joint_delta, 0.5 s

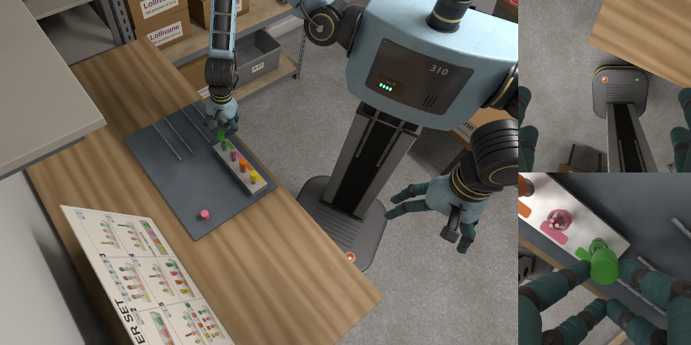R joints 15 121 -56 133 -91 43 -82, 263 -430 110, 2 0 -100, 27 -96 1, 16, tips 18 -16 131, 19 17 131, -19 7 130, -19 -4 131. L joints 102 37 -76 102 -76 109 -22, 434 126 370, 0 0 -100, 0 -100 0, 112, tips 19 66 131, 19 -66 131, -19 -66 131, -19 66 131. Torso joints 783. Base. Camera 830 -38 965, -48 -22 -85, -48 88 4

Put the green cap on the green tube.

R511509495474550511441485t500513495i500479491m500482491r500518490 B500500500
